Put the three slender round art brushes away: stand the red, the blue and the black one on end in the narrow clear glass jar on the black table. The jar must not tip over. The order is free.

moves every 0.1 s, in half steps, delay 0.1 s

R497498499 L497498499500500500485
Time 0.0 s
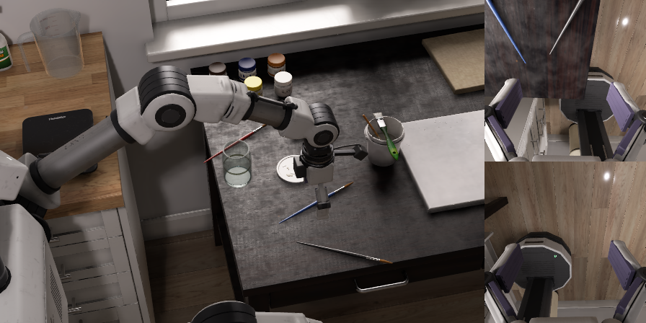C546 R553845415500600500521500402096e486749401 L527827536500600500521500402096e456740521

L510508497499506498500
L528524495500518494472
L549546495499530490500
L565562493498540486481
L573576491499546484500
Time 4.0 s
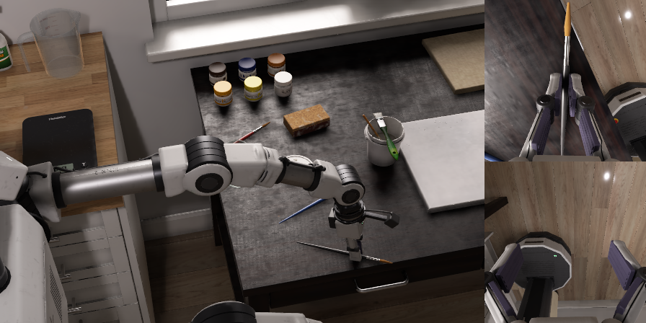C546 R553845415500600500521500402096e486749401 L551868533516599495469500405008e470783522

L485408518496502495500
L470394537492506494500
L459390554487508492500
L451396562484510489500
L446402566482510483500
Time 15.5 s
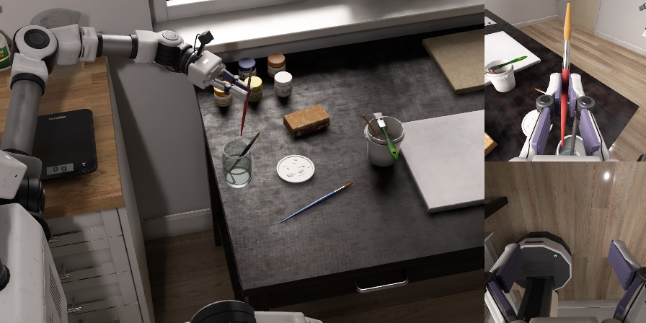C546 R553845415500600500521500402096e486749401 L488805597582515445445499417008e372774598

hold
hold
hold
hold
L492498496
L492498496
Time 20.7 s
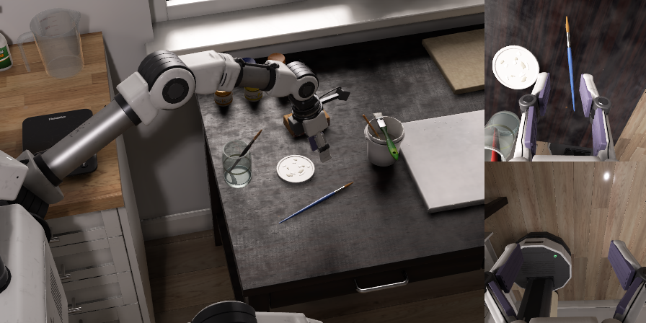C546 R553845415500600500521500402096e486749401 L534842580520598504548494412036e457762547

L511604482506486506500
L503586491503494501500
L497554499
L496522499
L496502499
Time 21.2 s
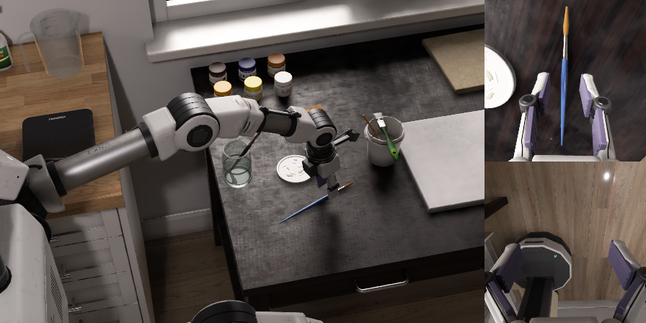C546 R553845415500600500521500402096e486749401 L537864577514599509555500417036e463777544

hold
hold
hold
hold
L498496501
hold
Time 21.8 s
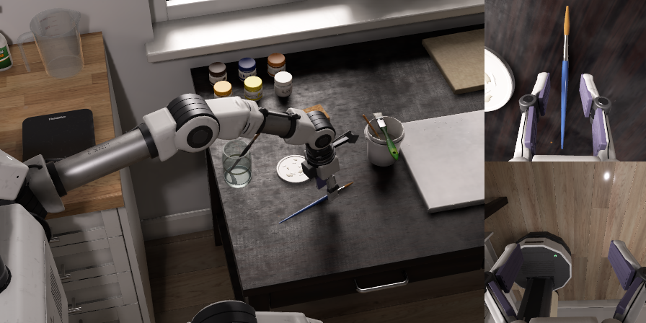C546 R553845415500600500521500402096e486749401 L537864578515598509555500417036e462777544

L497498499
hold
hold
L497510497
L497524497
L495526497
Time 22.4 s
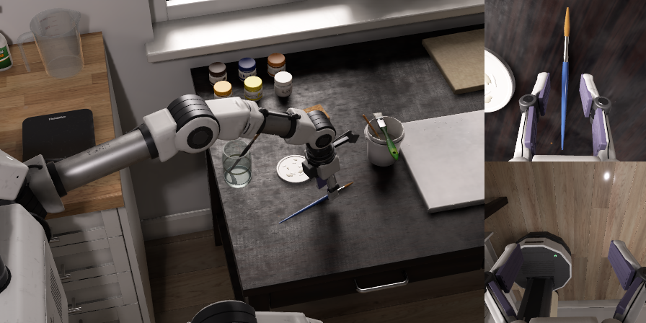C546 R552845415500600500521500402096e486749401 L537866578515599509555500417036e463779544

L496518499502498499500
L496508499
L497500497500500500500
hold
hold
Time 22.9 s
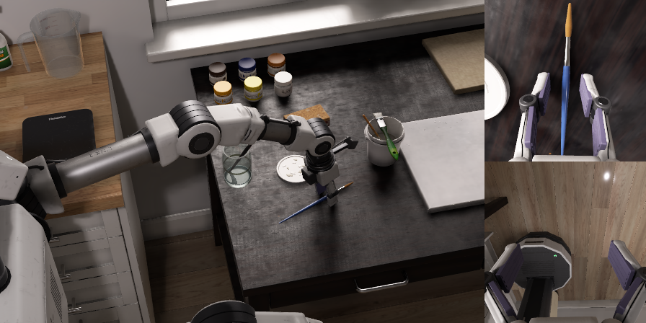C546 R552845415500600500521500402096e486749401 L537869578514599509556500417036e463781544

hold
L497498499500500500464
hold
hold
hold
hold
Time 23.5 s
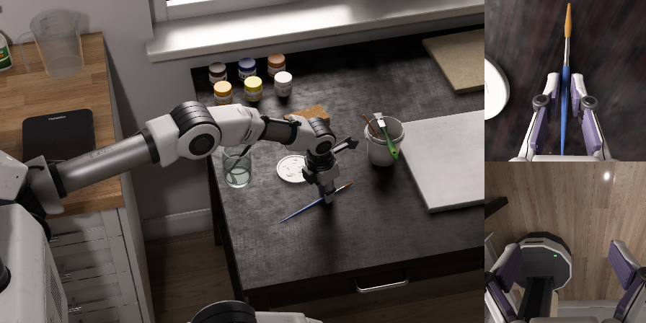C546 R553845415500600500521500402096e486749401 L537869578514599509556500417008e463782544

hold
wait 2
L497472497
L497444499501502497500
L507412508500510494500
L515396520499518490500
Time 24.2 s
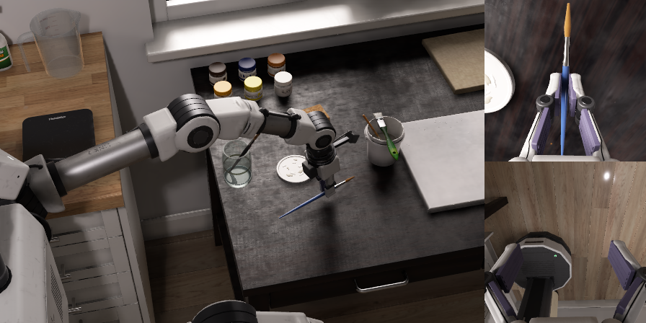C546 R553845415500600500521500402096e486749401 L538860578516598509553499415008e462774545

L519386534497528484500
L519386540495534478500
L510390545496540474500
L500392551496542470500
L481404552495544464500
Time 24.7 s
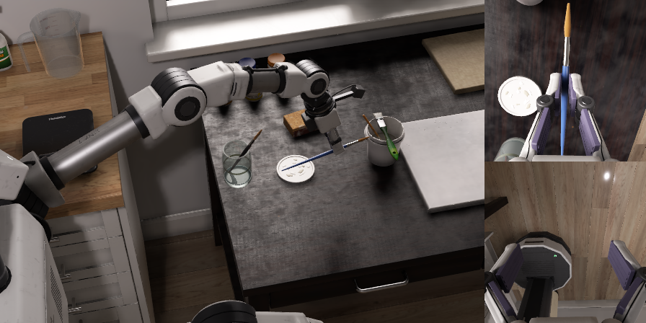C546 R553845415500600500521500402096e486749401 L542831589536593498523488403008e454763554

L462420552494544462500
L440430549493542460500
L420436539493540458500
L402444522492536456500
L391450506490532455500
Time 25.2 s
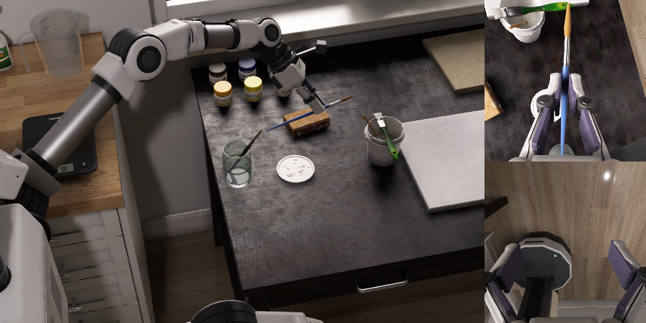C546 R553845415500600500521500402096e486749401 L526814601563573475482482403008e429749572

L384458492490530455500
L382464482489528453500
L389472471488526451500
L400482465488524449500
L415492458490522449500
